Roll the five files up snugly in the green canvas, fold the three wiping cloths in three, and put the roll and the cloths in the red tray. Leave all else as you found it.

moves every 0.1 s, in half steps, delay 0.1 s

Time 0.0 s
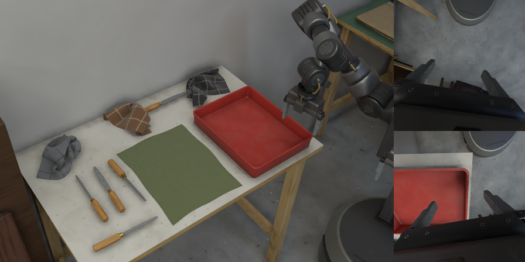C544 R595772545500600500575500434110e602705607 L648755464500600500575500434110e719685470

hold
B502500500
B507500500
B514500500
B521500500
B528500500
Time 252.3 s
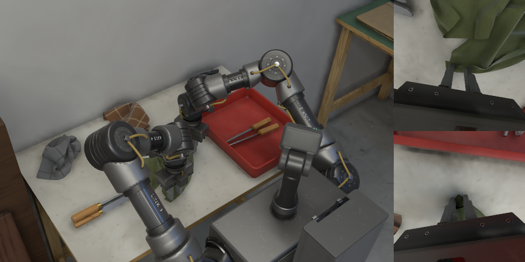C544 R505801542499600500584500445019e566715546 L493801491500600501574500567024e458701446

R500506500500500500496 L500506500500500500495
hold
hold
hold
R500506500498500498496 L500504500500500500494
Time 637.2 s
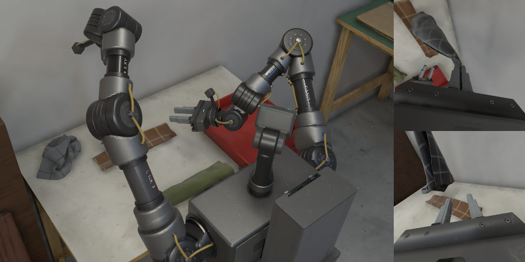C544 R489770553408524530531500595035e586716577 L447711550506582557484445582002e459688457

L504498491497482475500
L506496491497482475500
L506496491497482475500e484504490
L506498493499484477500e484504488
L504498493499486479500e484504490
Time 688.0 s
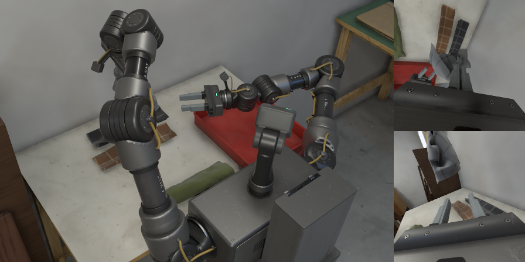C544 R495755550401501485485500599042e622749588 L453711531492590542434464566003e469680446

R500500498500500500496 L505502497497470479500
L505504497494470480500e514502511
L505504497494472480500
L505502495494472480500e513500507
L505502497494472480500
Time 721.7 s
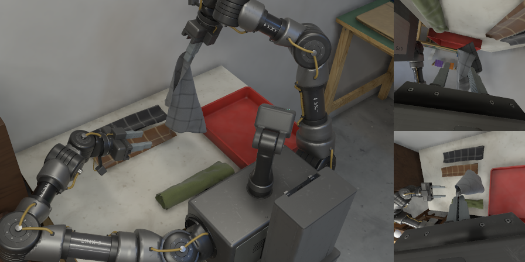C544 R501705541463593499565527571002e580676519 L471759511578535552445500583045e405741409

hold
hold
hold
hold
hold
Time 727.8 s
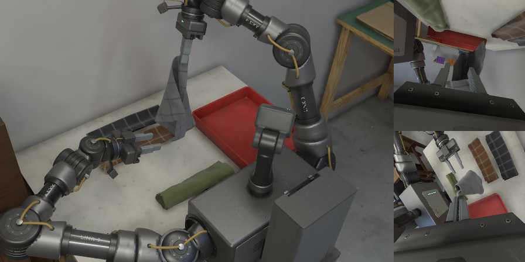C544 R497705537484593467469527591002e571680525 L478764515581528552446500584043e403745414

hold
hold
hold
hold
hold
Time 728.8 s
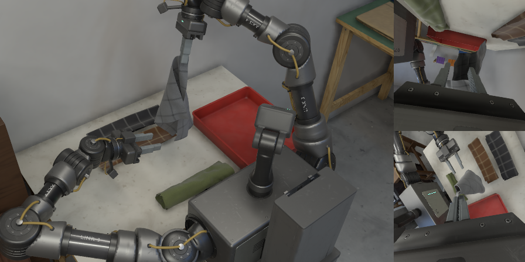C544 R497705537484593467469527591002e571680525 L478764515581528552446500584043e403745414

hold
hold
Re505500507 L504500501502500498500
R498500498 L505502503502500498503
R497500497 L511504507
R495500497 L513504507500500498500
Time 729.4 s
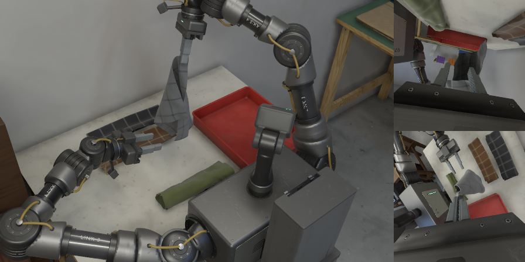C544 R497705537484593467468527591002e571680526 L478764515581527552446500584043e403745415

R493500494 L515504507500500498495
R493500494 L515504507500500498500
R495500495 L517504508502498498500e503494515
R495500495 L519504508502498498496e501498515
R495500495 L517504508500500498500e500500516
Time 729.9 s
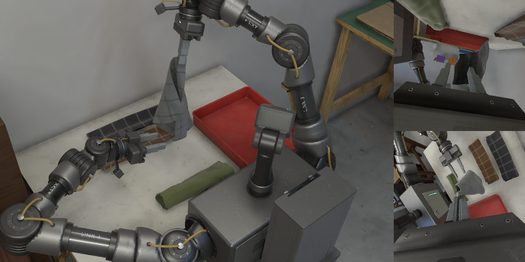C544 R496705536484593467469527591002e570680525 L482766517581525553445500584041e403745418

R493500496 L517506508501500496500
R493500496 L514504509
R493500494 L517504508
R495498495 L517504508502500498500
R495498495 L517506508
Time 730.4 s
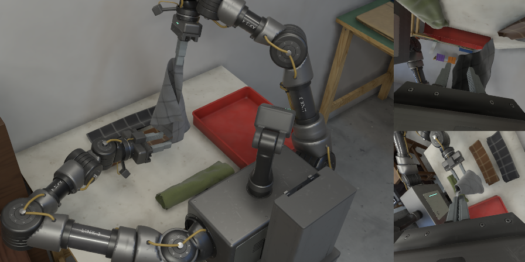C544 R494705534484593467469527591002e568681525 L486767519581523553445500584039e403746422

R495500497 L514504509500498498500
R495500497 L513502507500498498503
R497500497 L511502505
L509502504502500498500
R498500498 L505502503502500498496
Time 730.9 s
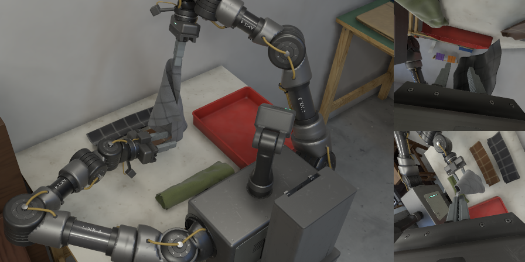C544 R492705533484593467469527591002e567681524 L490768521581522554444500583042e403747426

hold
hold
hold
hold
hold
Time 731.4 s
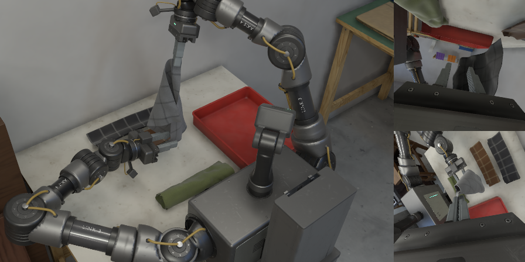C544 R492705533484593467469527591002e567681524 L490768521581521554444499583038e403748427

hold
hold
hold
hold
hold
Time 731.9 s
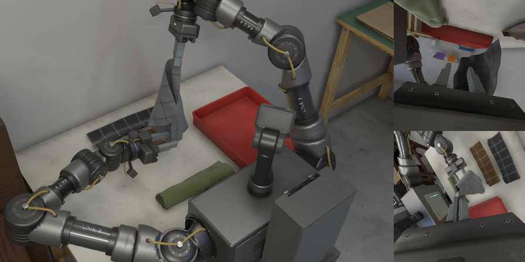C544 R492705533484593467469527591002e567681524 L490768521581521555444500583038e403748427

hold
hold
hold
hold
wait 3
L504502501500500500490
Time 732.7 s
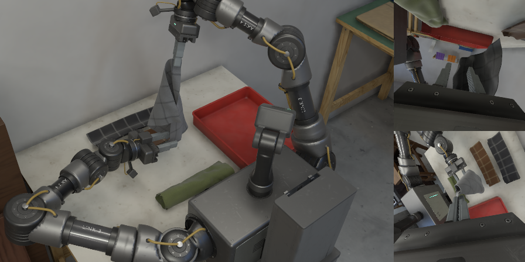C544 R492705533484593467469527591002e567681524 L490768521581521555444499583038e403748427

L505504503500500500462
L505504503
hold
hold
hold
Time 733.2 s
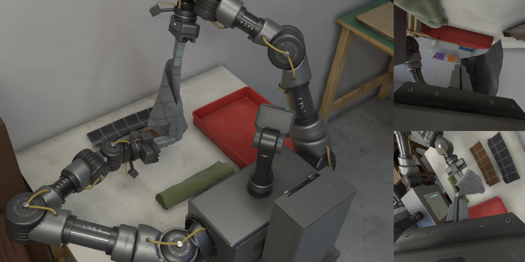C544 R492705533484593467469527591002e567681524 L491769522581521555444499583002e403748428

hold
hold
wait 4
R500500500500506500500 L495496497498500502500
R500502500500514500500 L485494493497498505500
R498502500500524500500 L476490488494496509500
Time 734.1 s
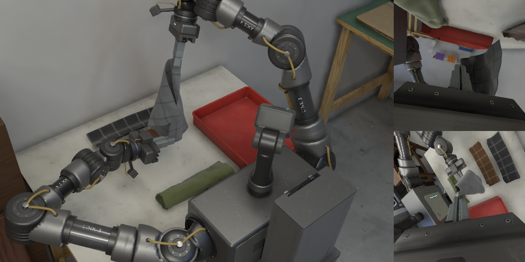C544 R492705533483593468471527592002e567681524 L490768521581522554444500583002e403748427

R498502498498532502500 L471486485493496511500
R498504500498536502500 L469484485491496512500e507468469
R498506502498538502500 L464484486491496512500e508466465
R496506501498538502500 L465482484491496514500
R496506499498538502500 L463482483491496514500
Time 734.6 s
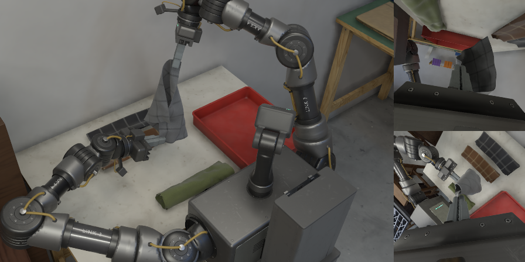C544 R491707533473592472499528596002e571680524 L482765518576533555441500581002e404741419

R496506501498540502500 L463482483491496514500
R496508501496540501500 L462482485490496516500
R493508503495538503500 L462480485490496516500
R493508503495538503500 L462480485490496516500
R494510501495540503500 L464480486490496516500
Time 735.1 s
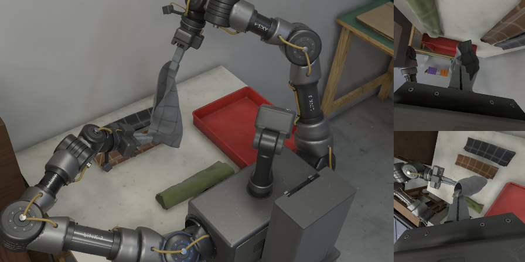C544 R490709533463591480530532590002e576679526 L473760514569547555439498579002e407734412

R494508501493540503500 L462480485490496518500
R494510501493538503500 L462480485487496520500
R493510503491536504500 L464478486487496520500e522452493
R493512503487536505500 L464478488487496520500
R495512503484536507500 L466478488487498520500
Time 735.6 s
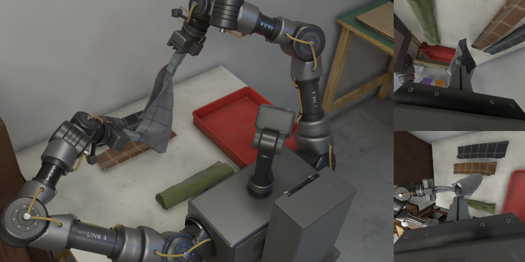C544 R488711534455589488557539573002e579680532 L463755510559562552436496577002e411725409

R493512505482534506500 L466478488487498520500
R493510505480532508500 L468478489489498520500
R491510502478530507500 L468478489489498520500
R493512503475528509500 L468480489487498520500
R493512505474528508500 L469478491487498520500
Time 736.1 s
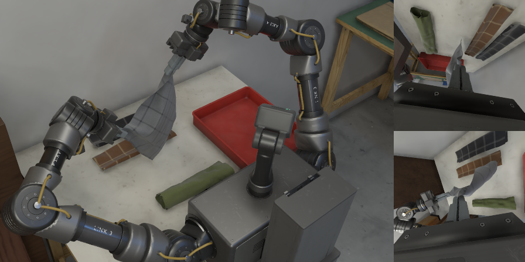C544 R486714534447584487572553546002e581686544 L454749507546576546436493577002e417714409

R493512505474528506500 L471480491490498518500
R491512504474528506500 L473480492490498518500
R491512502474528506500 L472480490490498518500
R491514502474526505500 L473480492490498518500
R493514505472526504500 L473482494492498519500
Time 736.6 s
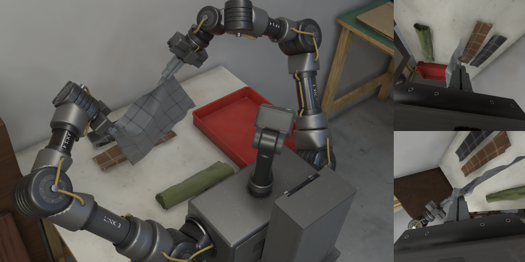C544 R484718535438577483576564514002e583693556 L446744504533586539436490576002e425703412

R491512504473526502500 L472484496492498519500
R491512504471526502500 L472484496492498517500e534468522
R491512504471524500500 L476484497492498517500e532472523
R491512504471522500500 L476486497493498515500e533472520
R491512504472522498500 L476486499493498515500
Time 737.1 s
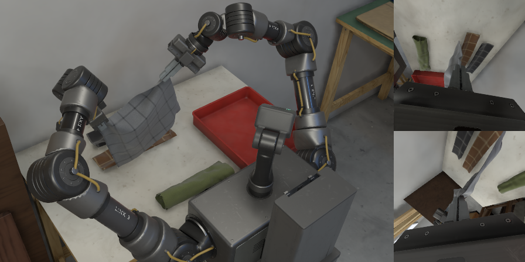C544 R482721537433571479574564481002e583701564 L440740503519593533437486576002e434694417

R491512504470524497500 L476486497495498515500
R491510504469524499500 L478488499495498515500
R491510504469522499500 L478488499495500513500
R491512504469520499500 L480486500495500513500
R490510506469520499500 L480488500495498513500
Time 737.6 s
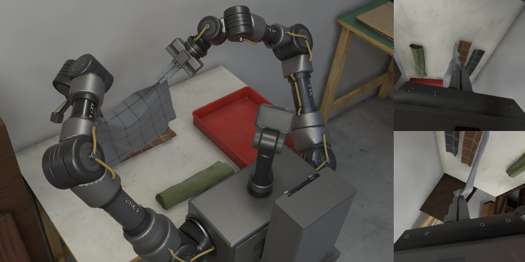C544 R479724538429566475568554450002e582707570 L434736503508596528438483577002e443688421

R493510505471520500500 L482490500495498511500
R493510505471520500500 L482490500495500511500
R491510504469520499500 L482490500497500512500
R491510504469520499500 L483490502497498512500
R491510504469520499500 L485490503498498510500
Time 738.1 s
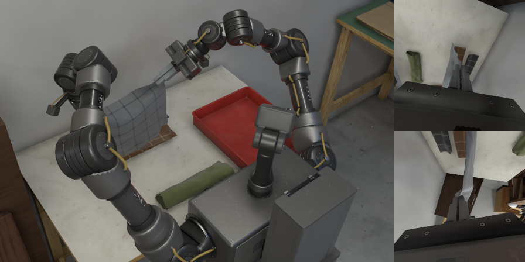C544 R477726539425559472557537427002e581715575 L429734503498597525439479577002e449684425

R493508505469520499500 L485492503498500510500
R493508505471518500500 L487492503498500508500
R493508503475514501500 L487494503498500508500
R493506503480512500500 L491496502499500506500
R496504501486508499500 L493498503
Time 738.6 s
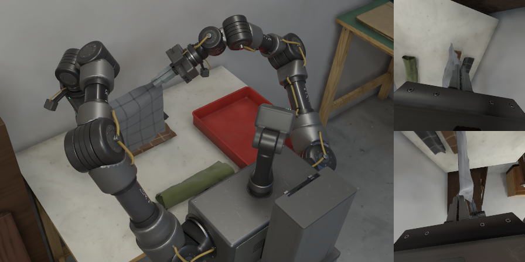C544 R475729540420553470545517412002e581723580 L426732503491597523441476577002e453682428

R498502500492504500500
hold
hold
hold
hold
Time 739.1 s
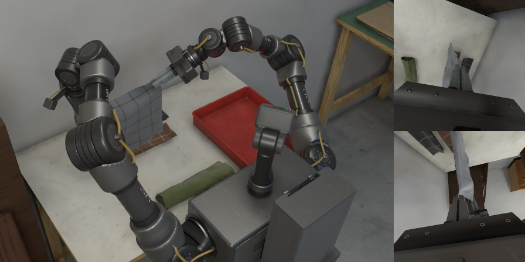C544 R474729540420551469542513410002e581725581 L425732504490597522441476577002e454682429

hold
hold
hold
hold
R500504500 L498502498
R500510500498496500500 L498508498
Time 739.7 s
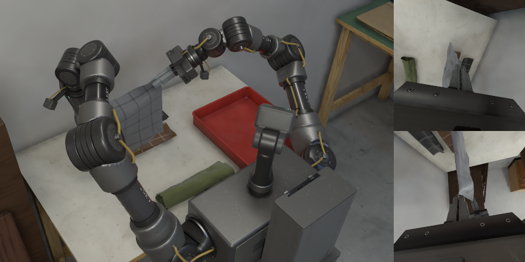C544 R474729540420551469542513410002e581725581 L425732504490597522441476577002e454682429

R502518500494494499500 L497514497498500500500
R502524500492492500500e508522512 L495518497
R502528500494492501500e508524512 L497522497496500499500
R502528498496492501500 L499524496
R503528497496494499500 L499524494498500498500
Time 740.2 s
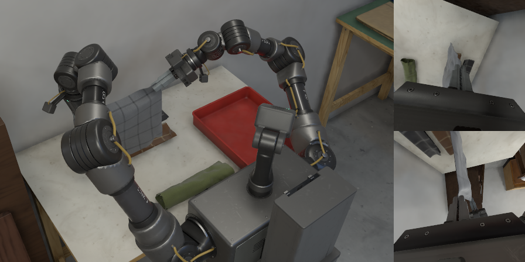C544 R475734540421550464547509412002e582729583 L424736503490597521441478577002e451683429

R503528497497496497500 L499524494498500498500
R503526495498496498500 L503524495
R506522493 L506522493
R508518492 L506516491498500498500
R508514492 L507514489
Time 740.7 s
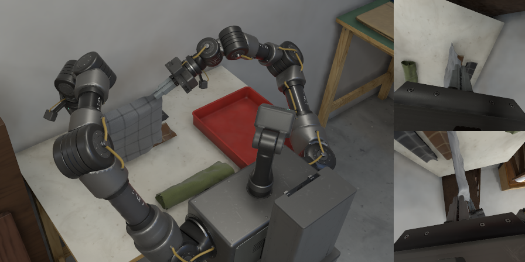C544 R476740539423550459550507414002e582735585 L424742502491598520440479578002e447686426

R506512491498498500500 L506512491
R507510489 L508510492498500500500
R509508488 L508508490
R511508488 L511508488
R511508486 L511508486498500498500
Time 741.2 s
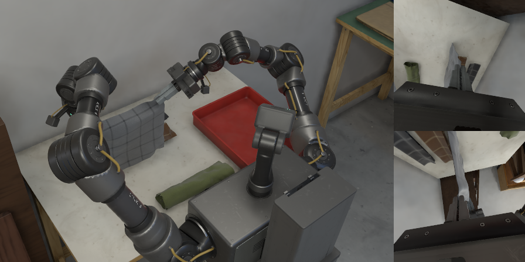C544 R477744537424549459551506414002e583737586 L426745499493598518440481578002e445687424

R512508484498498500500 L512508484
R512508484 L512508482
R514508483 L512508482498502500500
R515508481500498498500 L515508481497502497500e503498486
R515510481500496498500 L515510481497500497500
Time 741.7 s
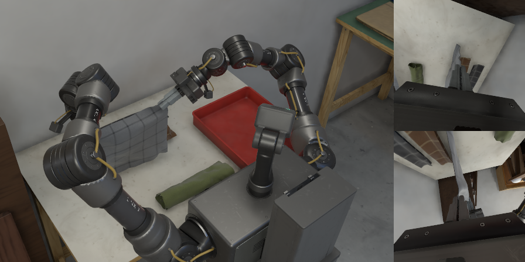C544 R480746533424549458551506414002e584738587 L429747495494598517440483578002e443688420

R515512481498496498500 L515512479497500497500
R515512479 L515512479497500497500
R515512479498496500500 L515512479495500497500
R517514477498496500500 L517512479495500497500
R517516477497496497500 L517514477495500497500
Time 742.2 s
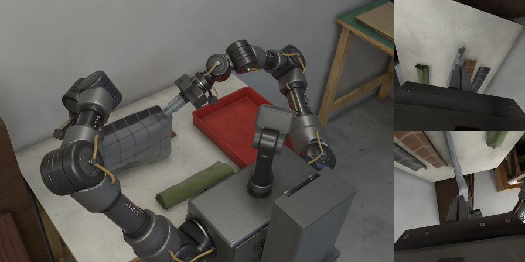C544 R484748528426550455554505416002e585740587 L433750490496599513440487579002e443688417

R517516477498496498500 L517516477495500495500
R518514475498494498500 L518516475495500495500
R518514475 L518516475
R517516477498496500500 L517514477497500497500
R517516477 L517514477495500497500
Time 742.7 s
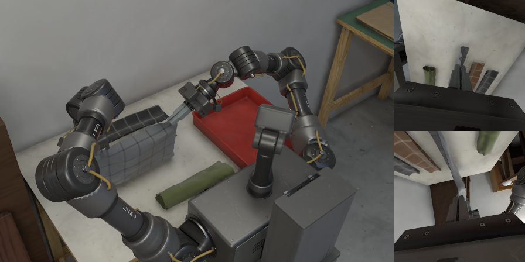C544 R488752522428550452557503418002e586742588 L437753485499600510440492580002e440690413

R515514481498498500500 L515514479
R514512483 L514512483497502497500
R511508486498498498500e506498501 L509508486
R508506490 L508506490
R503504495500498500500
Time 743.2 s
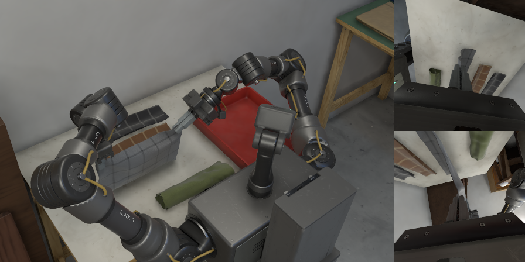C544 R492756517429550450558501418002e587744589 L441757479502600506440496580002e439691410

hold
R500500500 L500500500
hold
hold
hold
hold
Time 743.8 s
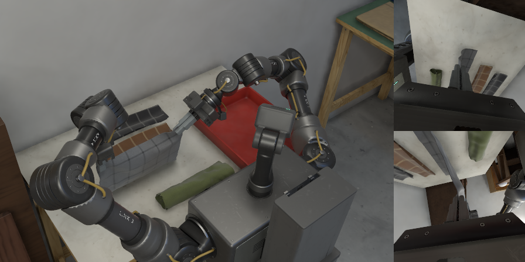C544 R493756516429550450559501419002e587744589 L441757479502600507440496580002e438691409

hold
R500504502 L498506502
R497508503 L497512505
R494516509 L494518509e496502509
R491520512 L491522512
R489524514 L489524514
R488526516 L488526516
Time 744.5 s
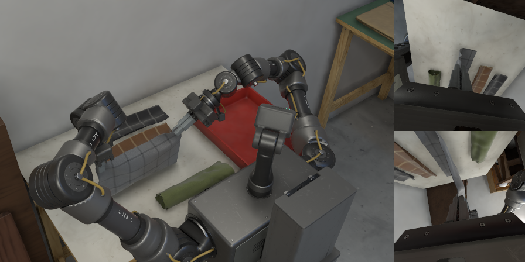C544 R492759518429550450559501419002e587746589 L440761480502600506440496580002e437692411

R486526517500500498500 L486524517
R485524519 L485524519
R485522519502500498500 L485522519e482516525
R485522519 L485522519e476522525
R485522519503500497500 L485522519
